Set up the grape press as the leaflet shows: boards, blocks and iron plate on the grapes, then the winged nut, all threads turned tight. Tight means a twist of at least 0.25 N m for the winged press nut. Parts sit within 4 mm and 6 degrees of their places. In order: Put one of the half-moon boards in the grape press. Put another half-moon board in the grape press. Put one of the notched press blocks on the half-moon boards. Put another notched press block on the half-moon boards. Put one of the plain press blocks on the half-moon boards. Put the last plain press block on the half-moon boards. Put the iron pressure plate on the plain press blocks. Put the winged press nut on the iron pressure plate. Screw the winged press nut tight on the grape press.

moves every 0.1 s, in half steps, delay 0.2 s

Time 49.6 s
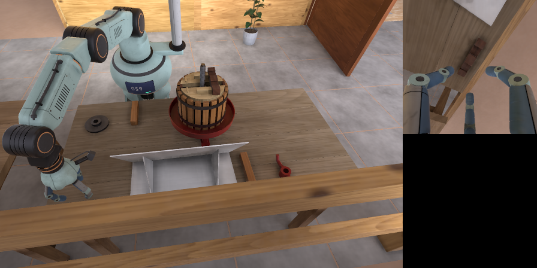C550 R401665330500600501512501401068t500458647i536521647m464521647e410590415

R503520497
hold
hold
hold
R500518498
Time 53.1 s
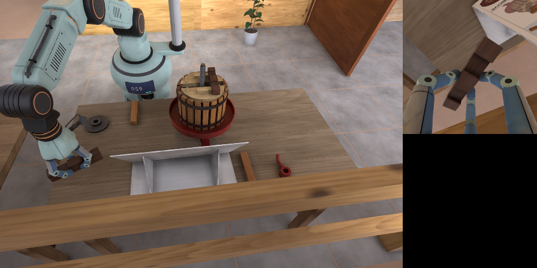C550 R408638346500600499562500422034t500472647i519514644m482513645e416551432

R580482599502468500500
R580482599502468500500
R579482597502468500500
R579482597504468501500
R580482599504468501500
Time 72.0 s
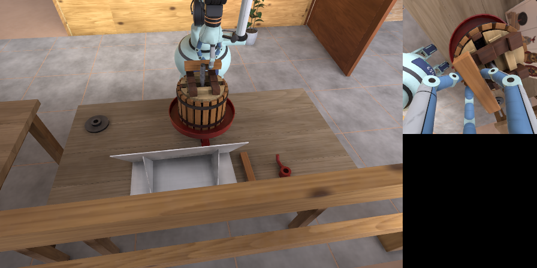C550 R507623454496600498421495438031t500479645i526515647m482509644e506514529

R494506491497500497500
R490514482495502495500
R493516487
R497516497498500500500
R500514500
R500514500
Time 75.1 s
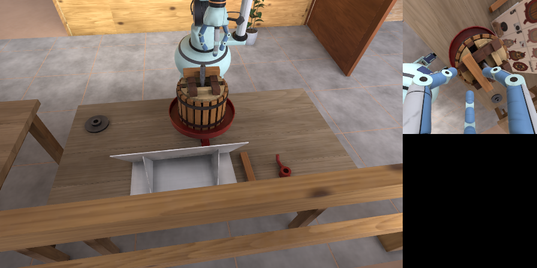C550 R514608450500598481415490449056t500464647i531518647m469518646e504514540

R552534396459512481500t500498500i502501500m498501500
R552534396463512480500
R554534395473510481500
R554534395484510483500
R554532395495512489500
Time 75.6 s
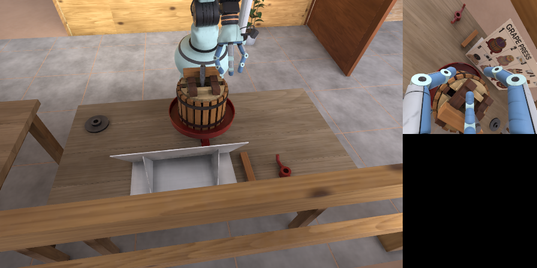C550 R529616421511585448407489464060t500462647i533519647m467519646e506515520

R554532393507512494500
R555534391519514504500
R555532391534516515500
R552530402540516522500
R540530423534516523500
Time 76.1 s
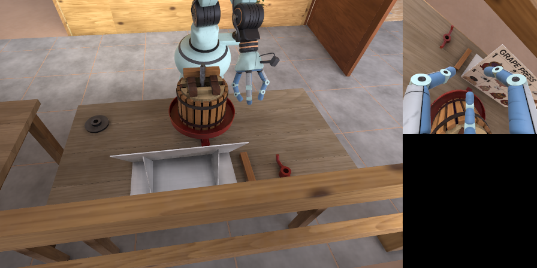C550 R544624392507588454403494475061t500462647i533519647m467519646e517528488

R533528437530514522500
R528526444527512519500
R521538456522508516500
R513548468517506513500
R511552475513506511500
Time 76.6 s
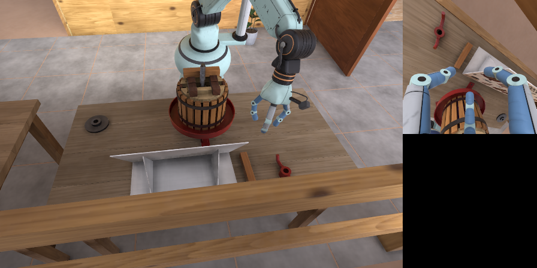C550 R553632374485598485403482484061t500462647i533519647m467519646e532558461

R509554477511506512500
R504576489509504510500
R495604503505502505500
R489610513
R487604515
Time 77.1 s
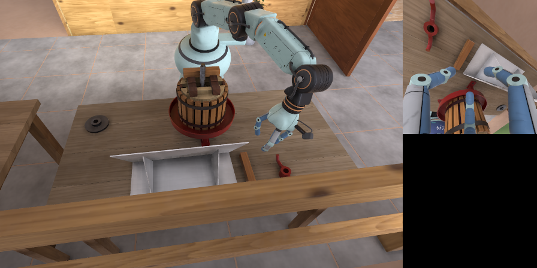C550 R555650369474597497404474486061t500462647i533519647m467519646e538584451

R489590515
R492570512
R495546507
R497528505
R498514502
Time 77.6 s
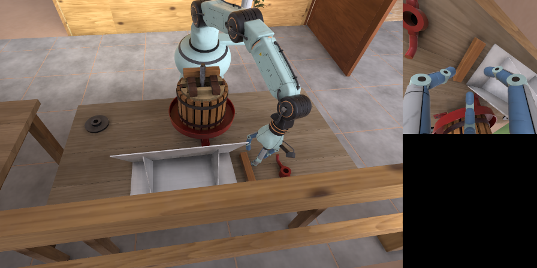C550 R552674373474597498404474486061t500462647i533519647m467519646e537586450

hold
hold
R494512499
R489528498
R483546496
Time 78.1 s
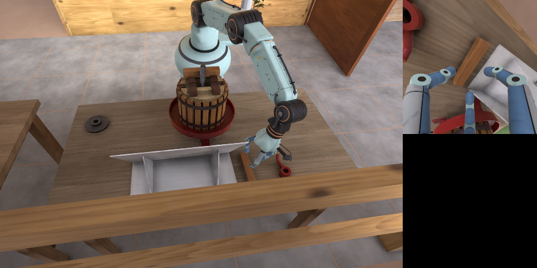C550 R552677373474597497404474486061t500462647i533519647m467519646e537587450

R478558495
R481554498
R485546499
R492532500
R494524499
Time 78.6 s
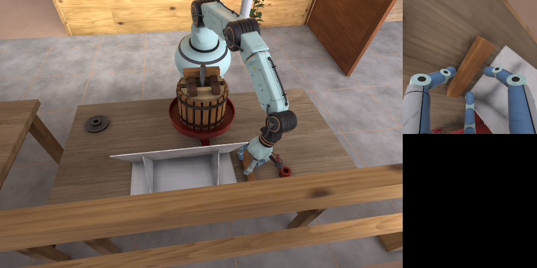C550 R547690373474597497404474486061t500462647i533519647m467519646e535594448

R496512499
hold
Rt500499500
Rt500505500i494497500m505497500
Rt500511500i489494500m510494500
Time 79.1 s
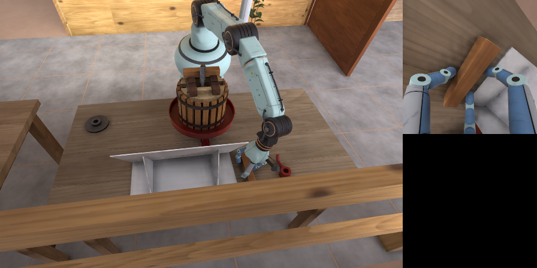C550 R546693372475597497404475486061t500462646i533519647m467519646e535596448

R498506500t500511500i489494500m510494500
Rt500511500i494496500m510494500
Rt500502499i496497498m503498499
Rt500505497i492494495m507495496
Rt500509496i487492494m511493494
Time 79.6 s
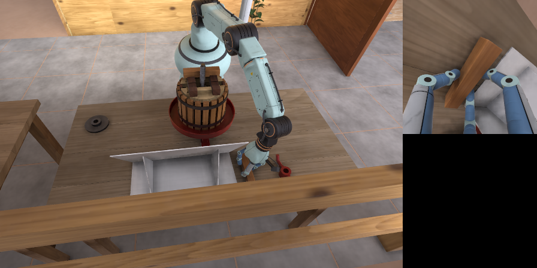C550 R546694372475597497404475486041t500471647i524515647m476515647e535596448

Ri489492495
Rt500511497i491493496m509493496
hold
R500502500m505494498
hold
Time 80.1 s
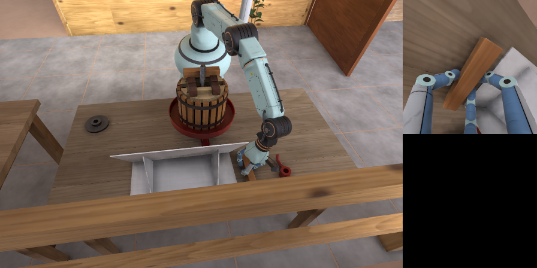C550 R546694372475597497404475486030t500471646i516513644m484513643e535596448

hold
R515502503t500510497i496494498m503495498
R532504505t500509497i497494498m502495498
R551504507i498494499m501495499
R559504507t500507498
R550504505
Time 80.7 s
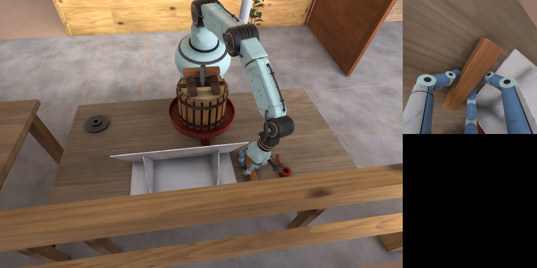C550 R550694373475597497404474486030t500472646i515514644m484514644e538599448

R533506503t500505499i498495499m501496499
R515506503t500502500i499498500m500499500
R506504501t500498500i501500500m499500500
Rt500496500i503500500m497501500
Rt500493501i505501500m496501500
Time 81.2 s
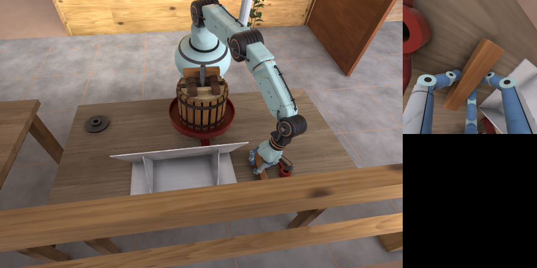C550 R559694374475597497404474486032t500473646i515516645m483515644e542603449

Rt500486501i516505501m485504501
Rt500483502i519506502m483505502
Rt500481502i518504501m484504502
Rt500482502i507501501m494501501
Rt500483502i501499500
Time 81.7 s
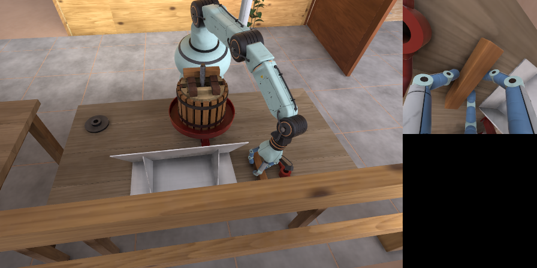C550 R559694374475597497404474486055t500466645i531521646m469520646e542603449

Rt500484502
Ri498499500
R505504503t500486502
R507496503t500486502
R509482502t500488502
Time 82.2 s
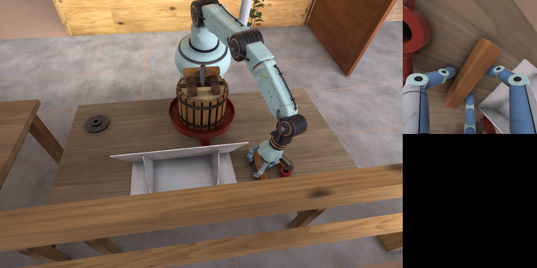C550 R559693374475597497404475486064t500460645i534520646m466520646e541603449

R515460503t500493502
R519442502500500502500t500508500
R516440500t500513499
R513448501t500513499
R510464500
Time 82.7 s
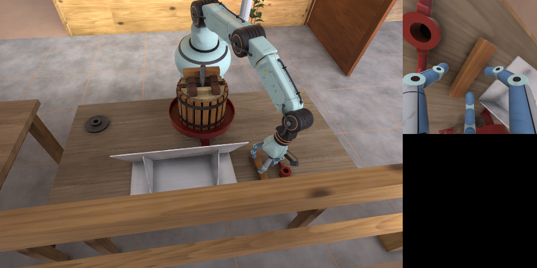C550 R562684374474597497404474486069t500451648i534520646m466520646e543597451

R506478501
R504490501
hold
R500500500
hold
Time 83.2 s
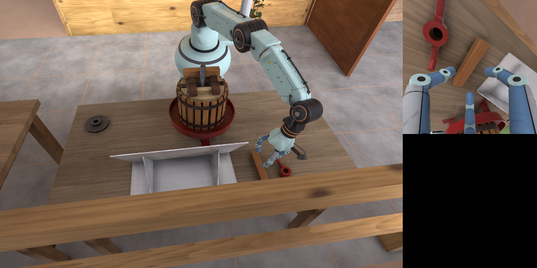C550 R564677374474597498404474486063t500461647i534520646m466520646e544595451

R498498498500500498500t500497500i503501500m498501500
R494492491502498491500
R486486483502498483500
R477480472504500474500
R474474467503500469500
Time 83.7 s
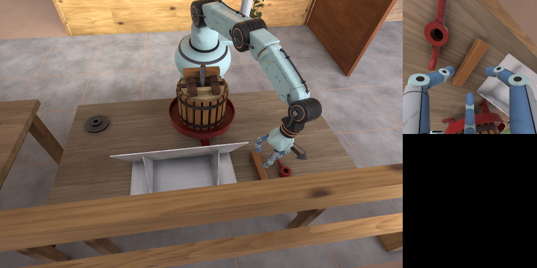C550 R563675373480598498403480485067t500458647i536521646m464521646e541593450

R477480472502500473500
R486486483500500484500
R494494493500500492500
R500498498
hold
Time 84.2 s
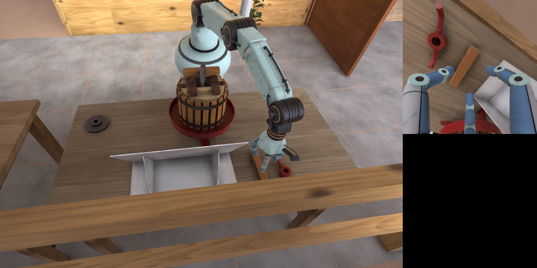C550 R559670367500600500401500485068t500458647i536521646m464521646e533591448

hold
hold
R500512500
R500526500
R500546500
R498560500
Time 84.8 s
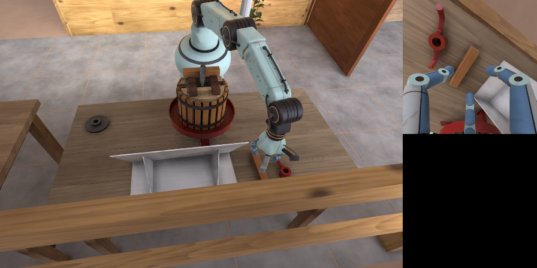C550 R559672367500600500401500485068t500458647i536521646m464521646e533593447

R498560500
R500552502500498500500t500506500i495497500m505497500
R500546502t500512500i490494500m510494500
R502540500t500512500i490494500
R502530500t500513500i490494500m510494500
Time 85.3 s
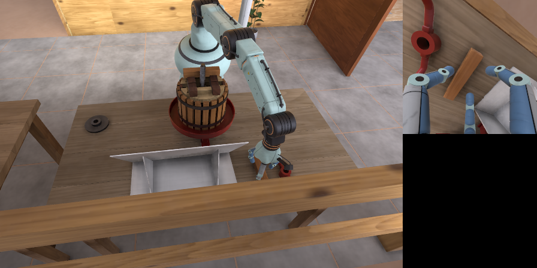C550 R559687367500600500401500484063t500461647i534520646m466520646e533602446

R502520500t500501499
R500512500t500504499i496498499m504498499
R500506500t500507497i493495497m507496497
Rt500512496i491493495m509494495
hold
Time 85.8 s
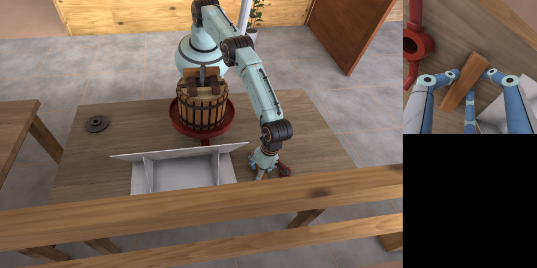C550 R559693367500600500401500484040t500471646i523515646m477514646e533607446

Rt500513496i492492496m507492497
Ri494492497m505493498
R500498500t500511497i496492498m503493499
R500486500t500510497i497492499m502493499
R500468500i498492499m501493499
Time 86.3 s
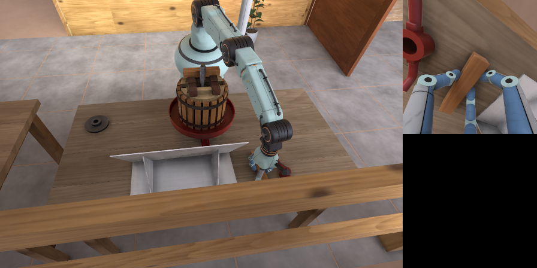C550 R559693367500600500401500484033t500472646i519514644m481513644e533607446

R500436500500490500500i499493499
R500408500500478500500t500510497i500493499m500493499
R500386500500464500500
R497378505502450500500i501493499m500494499
R486382518502444500500m499494499
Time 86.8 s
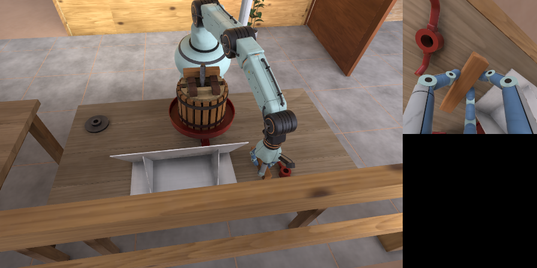C550 R559677367500600500404500473034t500472647i520513645m480513645e533592448

R473388533502442500500
R457400555502440502500
R445418572502442502500
R434430581502444502500
R431436585502444502500
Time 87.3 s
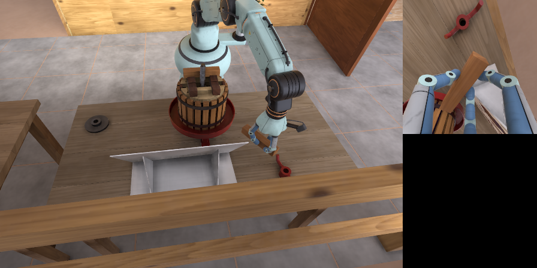C550 R552648376500600500432500427034t500471647i520513645m480512645e526560458

R433440585503446503500
R433438585505448503500t500510496i501494499
R431438585505446503500
R431440585505446503500
R435444583505450503500
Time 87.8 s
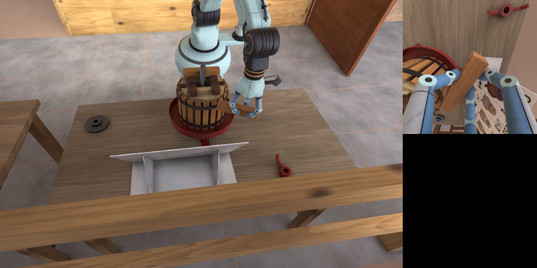C550 R534630400498600500477500403035t500471647i520513645m480512645e516533480

R436454578504456501500
R442482571504472501500
R449508563502488502500
R453520554
R459520546
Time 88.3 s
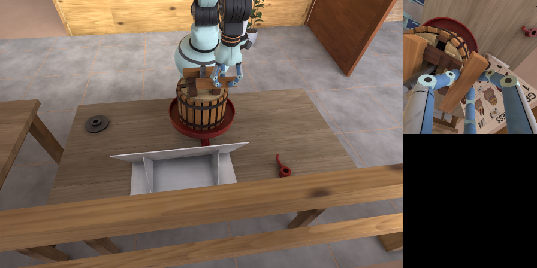C550 R517621421497600501515501401035t500471647i520513645m480512645e509521500

R473514533
R484508520
R492504510
hold
hold
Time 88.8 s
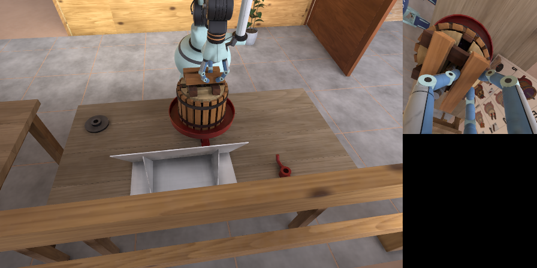C550 R509625431497600501515502401035t500471647i520513645m480512645e507519505

hold
R499500496502502502500
R499500494504502499500
R499504496
R500508498
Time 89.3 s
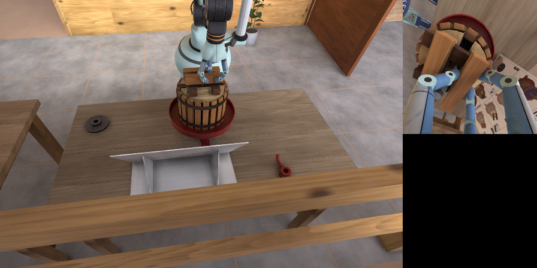C550 R509625430497600503514503401035t500471647i520513645m480512645e507520503

R500510500
R500512502
R500512500
R500512500
R498508500
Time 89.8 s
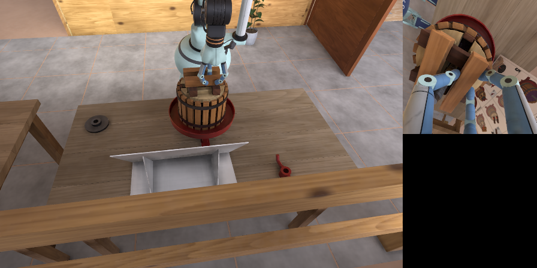C550 R509628430497600503514504401035t500471647i520513645m480512645e507520502

hold
R500500500
hold
Rt500508498i501497500m499497500
Rt500503499i500499500m500499500
R500498500t500499500i501500500m499501500
Rt500497500i503501500m497501500
Rt500495500i505502500m495502500
Rt500494500i509504501m491504501
Rt500497499
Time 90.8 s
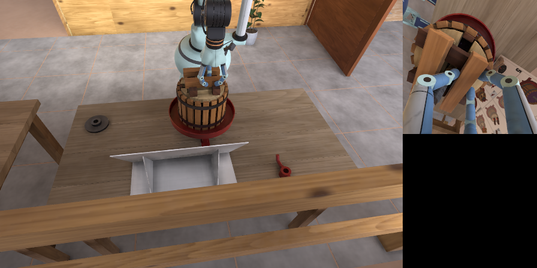C550 R508628430497600503514503401039t500468647i521514645m479513645e507520501

Rm494503501
R500498500t500501500i503501501
R500484500
R500468500
R500442500
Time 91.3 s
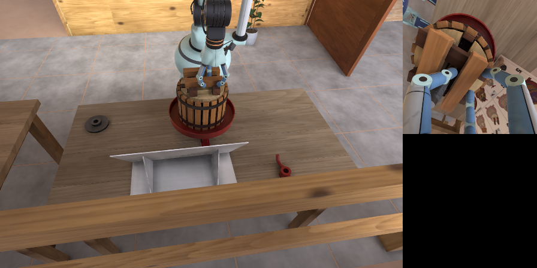C550 R508628430497600503514504401053t500465647i530517646m471517646e507520502

R496420501498502500500t500499500m499500500
R472418504488504501500
R442434507476506501500i501501500m498501500
R412476510460506505500t500499500
R390516513451506511500t500498500i502501500m498501500
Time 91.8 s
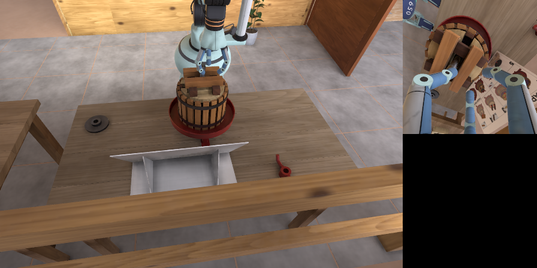C550 R504610430497600496512497401054t500464647i530518647m470518646e506516516

R382536514456508516500
R382538512462508521500i502501500
R382538512461508527500
R384538512462508531500m499500500
R390536513472510529500
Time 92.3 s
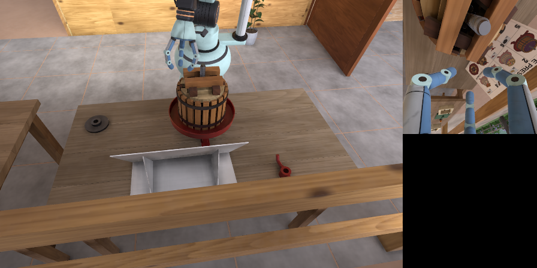C550 R474615432483590459509460409059t500462647i532519647m468519646e509514528

R396534511481510525500t500499500
R392536510490510521500
R380538513496510519500
R376538512500512518500
R376536512502512516500
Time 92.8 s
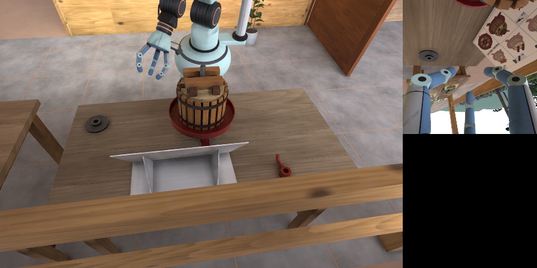C550 R444624434460574445513446417060t500462647i533519647m467519646e503516515

R376538512503512514500
R377540511505512511500
R377540509507512511500m500501500
R379538509506512509500
R381540511506512507500
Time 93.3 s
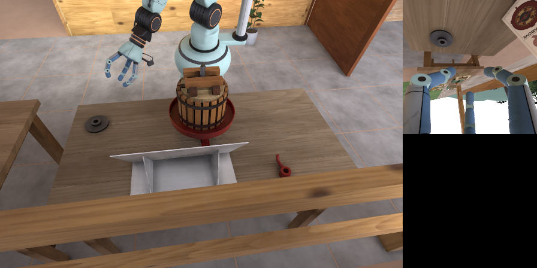C550 R411634437446570452511450414060t500461647i533519647m467519646e485524499

R381544511506510507500
R397562509505508505500
R422588508503508503500
R456604504500506500500
R494608501498502498500
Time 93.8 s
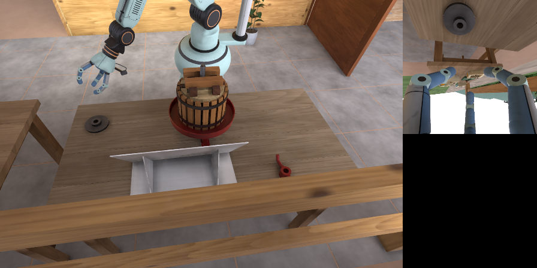C550 R381647440439569461506455411061t500461647i533519647m467519646e463538489

R517600502498498498500
R521582501498498498500
R518558500
R512536499
R506518501
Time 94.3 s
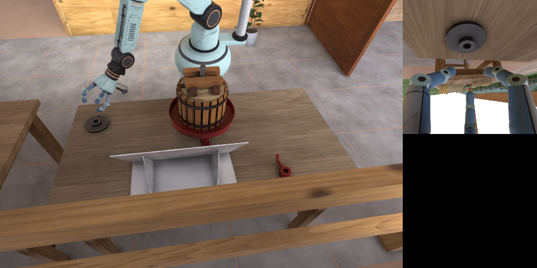C550 R380672440440569460504453412061t500461647i533519647m467519646e453552481

hold
hold
R500500500500500498500
R495504497506500492500
R490506494515502484500
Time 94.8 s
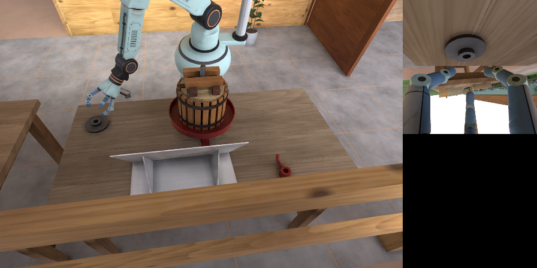C550 R381675440440569460505453412061t500461647i533519647m467519646e452554480

R481512488528504471500
R472518486542504458500
R467522483546504449500
R471526482542504443500
R475530487532502441500
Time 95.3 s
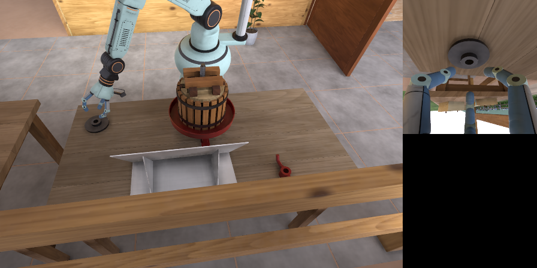C550 R377679438460589481493476403061t500461647i533519647m467520646e448559478

R479536490517500447500
R488542494505500468500
R498546498499500486500
R502536500
R500526500t500507500i495497500m505497500
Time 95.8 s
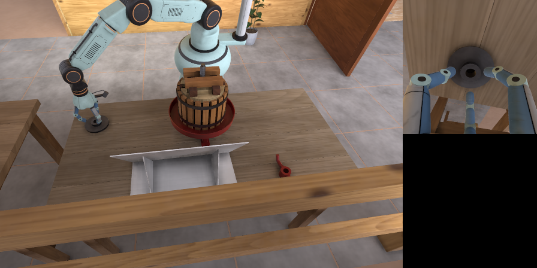C550 R372689436500600500487500401061t500461647i533519647m467520646e435585477

R500514500t500513500i490494500m510494500
Rt500513500i490494500m510494500
Rt500511500i491494500m510494500
R500508498t500506497i491494496m507495497
R500508498500500500500t500514493i481489490m515491492
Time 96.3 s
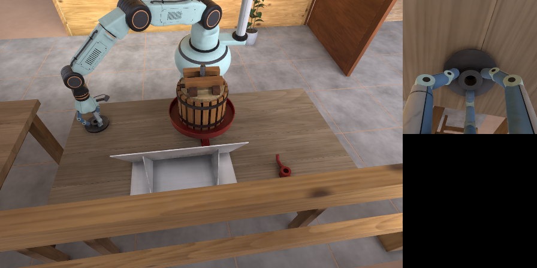C550 R373693436500600500487500401043t500471647i526516647m475515646e435587477

Rt500521489i473484484m523487486
Ri475485486m522488488
hold
R498506498t500520492i476485487m521489489
hold
hold
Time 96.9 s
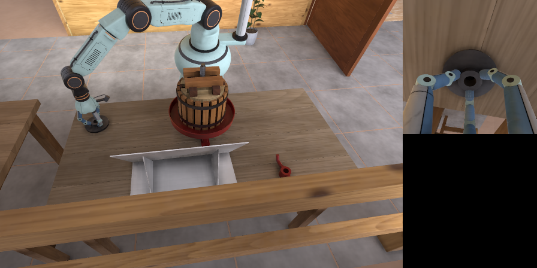C550 R373694436501600500487500401039t500472646i524514646m478512645e434588477

R498490498
R500472500
R510438500
R527410500
R558402501
R587408503
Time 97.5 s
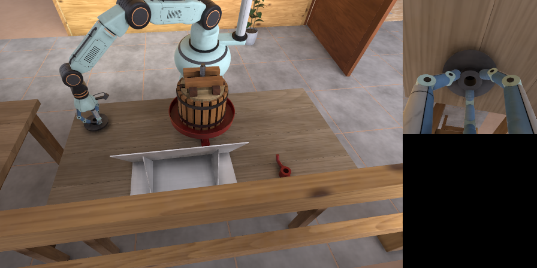C550 R374686436500600500487500401039t500472646i524514646m478513645e438577478

R601416502
R605418503
R605418503
R605418503
R605418503
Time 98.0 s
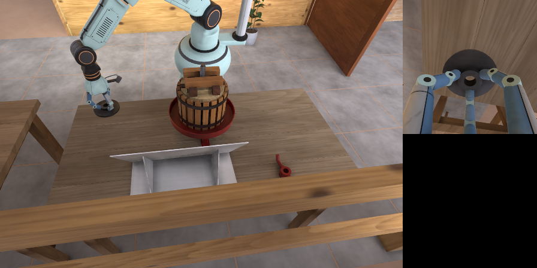C550 R399663437500600499487499401039t500472646i524514646m478513645e458549480

R603420503
R603420503
R605418503
R603418503500500500500
R603418503
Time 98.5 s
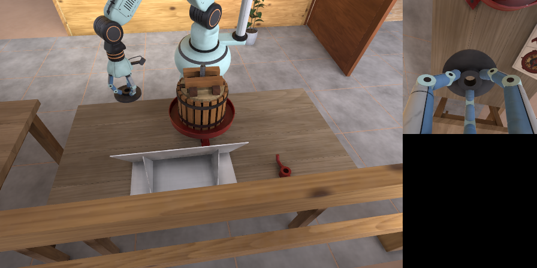C550 R427643438500600499487499401039t500472646i524514646m478513645e480530490

R605420503
R603420503
R605420503i476484487
R605420503
R603420503
